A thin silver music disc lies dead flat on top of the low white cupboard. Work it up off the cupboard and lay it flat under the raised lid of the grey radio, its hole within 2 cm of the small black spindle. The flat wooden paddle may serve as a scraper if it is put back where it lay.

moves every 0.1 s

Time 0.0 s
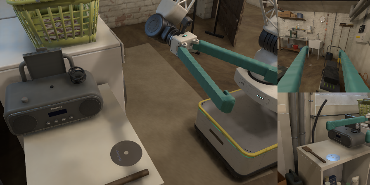C537 R580599377556507417417498444190e595495501

R499502500500500500460
R496504500501501500460
R491507501501503501460
R482513503503506503500
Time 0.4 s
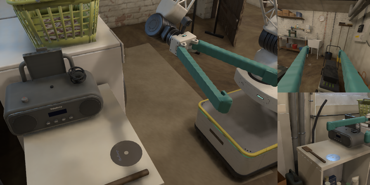C537 R578601377554508416416498446184e595495502

R472520505506510505460
R463524507508514508460
R457528507510517511460
R455531507512518512460
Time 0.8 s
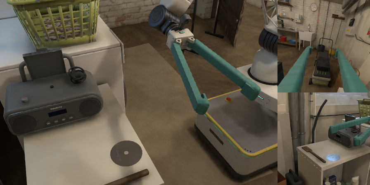C537 R563611380535523409407493463149e600491508

R455531508514518513460
R455531508515518514460
R456529508516518515460
R456531508516517514460
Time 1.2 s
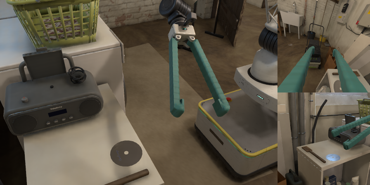C537 R544623383508543410404480482113e612484514

R456530508517517514460
R455531507518516514460
R456529508518516514460
R455530508519515514460
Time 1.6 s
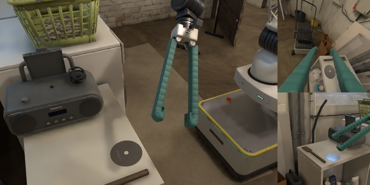C537 R526635387481561423406466495077e622480512

R457530507520515514460
R456530506520515513468
R457530506520515512500
R461528505518513511500
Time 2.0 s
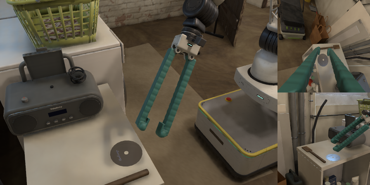C537 R508648390458574447413451501041e625481503

R466522503516512510500
R470519503515511509500
R468519501516511508500
R464523502518512508500
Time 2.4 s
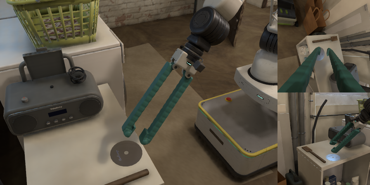C537 R495657392444577471419442501040e622486489

R465525502518512509500
R469522501517512509500
R476515500513510507500
R484511499509506505500
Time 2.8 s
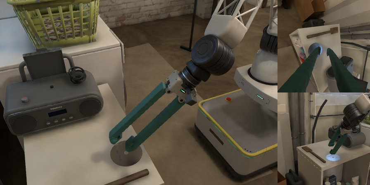C537 R484665393435576496424435499040e615498470

R492506500504503504500
hold
R499502499
hold
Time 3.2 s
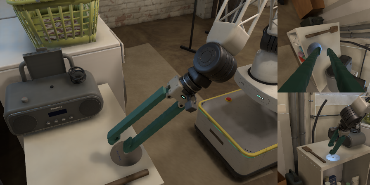C537 R483665393433574498426433499040e614500466

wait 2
R499502500
R498503500
R498504500
hold
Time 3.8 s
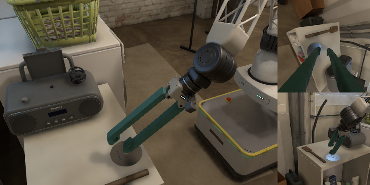C537 R483666393433574498426433499040e614501466

hold
R497505501
R495510501
R493515502
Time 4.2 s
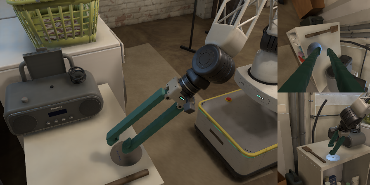C537 R482667393433574498426433499040e613502465

R493518503
R494518503
R496515501
R498510500
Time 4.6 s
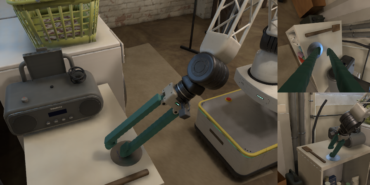C537 R480673394433574498426433499040e609504463

R499507500
hold
hold
R503504501
R507504503
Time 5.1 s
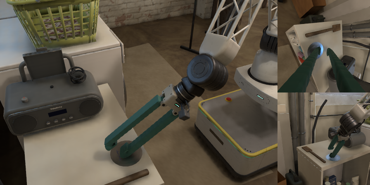C537 R480674394433574498426433499040e609505463

R513504506
R517504509
R521504510
R520504509
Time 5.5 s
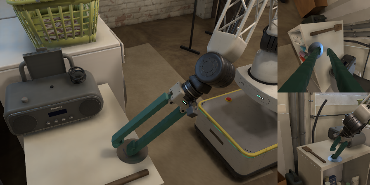C537 R487674397433574498426433499040e613502465

R515505507
R509504505
R505504503
hold
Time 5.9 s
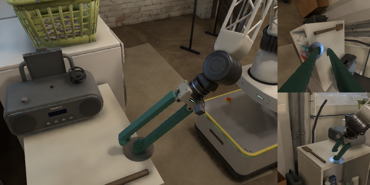C537 R492674399433574498426433499040e615500466

hold
R499504500
hold
R500502500
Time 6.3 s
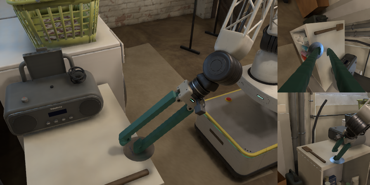C537 R492674399433574498426433499040e615500466

R501499500500500502500
R506495501500500505500
R515490501500500510500
R525489502500501514500
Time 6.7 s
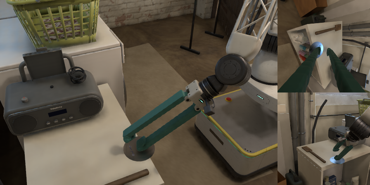C537 R496671400426568498432426499040e619499465

R532492502500501518500
R536497502500501520500
R538502502500500521500
R533508502500501520500
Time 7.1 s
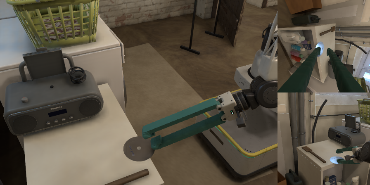C537 R512669401411545497455411500040e629503451

R524514501500501518500
R517518501501501517492
R508519502501501516500
R500520501500502515500
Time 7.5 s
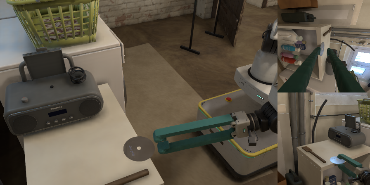C537 R518676401403525497475403500039e630521428

R492519501500501514500
R486514501500501513495
R482509501500501510500
R484504501
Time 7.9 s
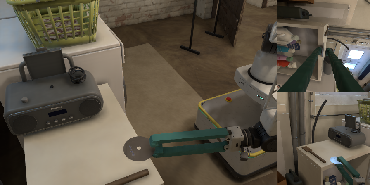C537 R514680401401511498489401500031e623541413

R490501501
R495501502
hold
hold
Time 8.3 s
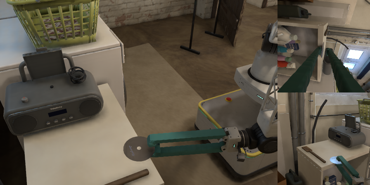C537 R511680401400509499491400500031e620543413

hold
hold
R499502500
R499502500500500500470
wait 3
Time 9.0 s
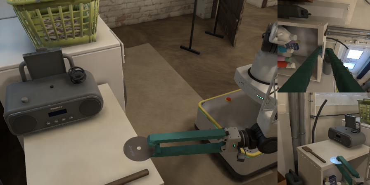C537 R511680401400509499491400500031e620543413

hold
hold
hold
hold
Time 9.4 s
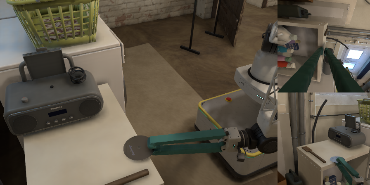C537 R511680401400509499491400500002e620543413

hold
hold
hold
hold
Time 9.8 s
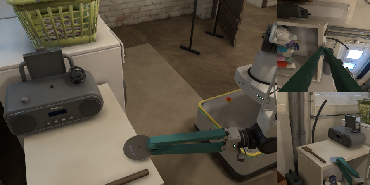C537 R511680401400509499491400500000e620543413

R499501500
R498497500
R497490501500501501500
R494479503500503501500
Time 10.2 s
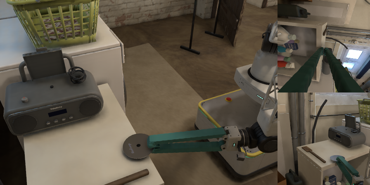C537 R511677401400508499492400500000e621542414

R490469504501506502500
R484460506501509502500
R478456508500512502500
R472456510499513502500
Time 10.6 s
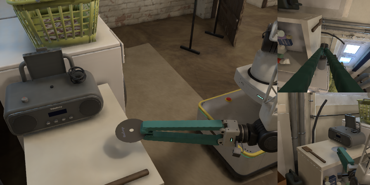C537 R503659404401506514494400500000e623532421

R467459512499514501500
R462463514499514500500
R459466515499514499500
R457469515498514497500
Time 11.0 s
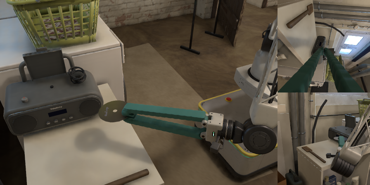C537 R487643410407508536493400504000e618526429

R455472516497514496500
R454475517496513495500
R453478518495512495500
R452480519494511494500
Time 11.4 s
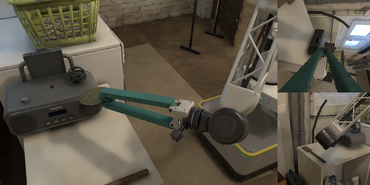C537 R469632417418519554485402513000e609524436

R450481520494510493500
R450483520493509492500
R450486520492508492500
R450488521492507492500
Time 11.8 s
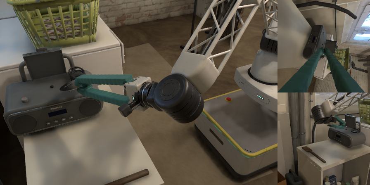C537 R448625426431537563475407527000e596527444

R450490522492505491500
R450494523491503491500
R451497524491502491500
R456501523492501492500
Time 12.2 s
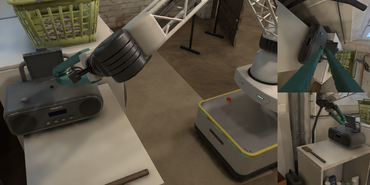C537 R428622436443555562464416541000e581531452

R465503520494500493500
R476504514496499496500
R485504509498499498500
hold
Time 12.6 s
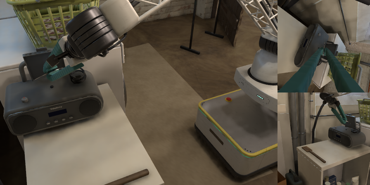C537 R419622441447562558458421546000e573534458

hold
hold
R497506503
R495510507
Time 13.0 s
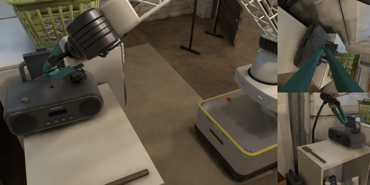C537 R419623442447561558459421545000e573534458

R491515511
R490517513
R490518512
R493515509
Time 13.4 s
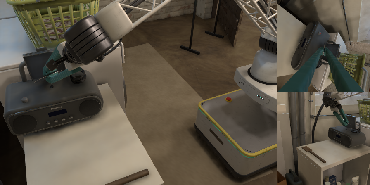C537 R415630447447561558459421545000e570535460

R495510505
R497507502500500500510
R498505501
hold
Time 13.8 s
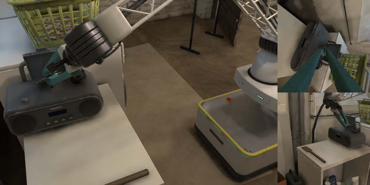C537 R414632448447561558459421545000e569536461

hold
hold
hold
R499502500499500499511
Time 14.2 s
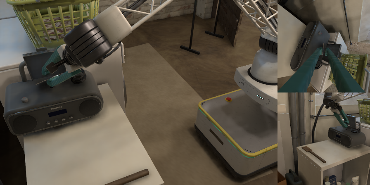C537 R414632448447561558459421545018e569536461

R500505498497500497500
R501509498494500494516
R502515497490500491500
R503517497488500489508
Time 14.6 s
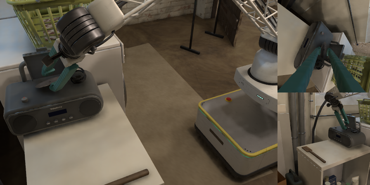C537 R415635448453571552452430553039e568535464

R503517496488500489500
R502516496488500489500
R503512495489499490500
R503507495490500491500
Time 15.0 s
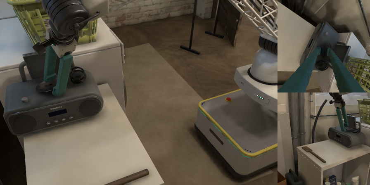C537 R417640446464584540443446562040e563536470

R504505494490500492500
R503506495491500492500
R503504497492500493500
R502505496494500494500
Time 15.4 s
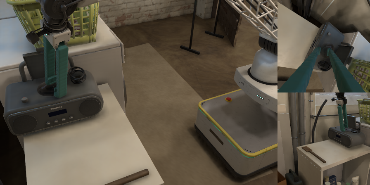C537 R419641444473592529438460568040e559538475

hold
hold
hold
hold
hold
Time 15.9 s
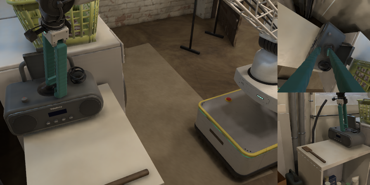C537 R419641444474593528438462568040e557539476

R501495498
R503488496502500502511
R507476491504500504500
R510469486506500505529
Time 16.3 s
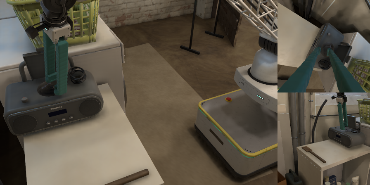C537 R420636442472591530439459567040e560536474

R515465482507500506500
R519465479507500506531
R520467478507500506500
R519473478507500506500
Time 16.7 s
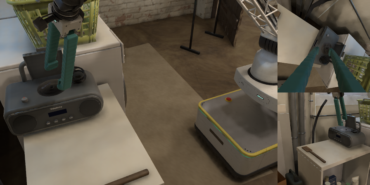C537 R428620434464585538443448563068e570531467

R515481482506500504500
R510488488504500503500
R503497495
R501499498501501500500
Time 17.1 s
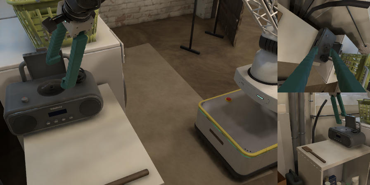C537 R433613428459581543445441560074e576529462

hold
hold
hold
hold
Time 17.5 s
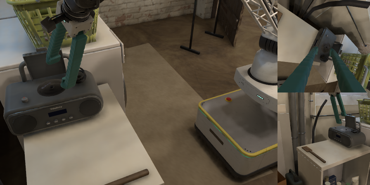C537 R433613428460581543446441560074e575530461

hold
R499503499
hold
hold
hold
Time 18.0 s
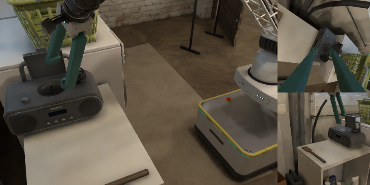C537 R433614428460581543446441560074e575530461

hold
hold
hold
hold
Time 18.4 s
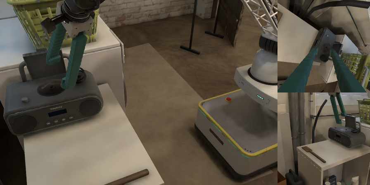C537 R433614428460581543446441560074e575530461

hold
hold
hold
hold
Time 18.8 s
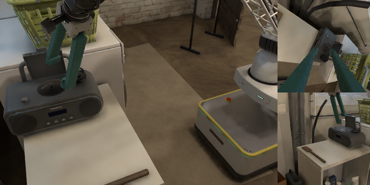C537 R433614428460581543446441560074e575530461

done
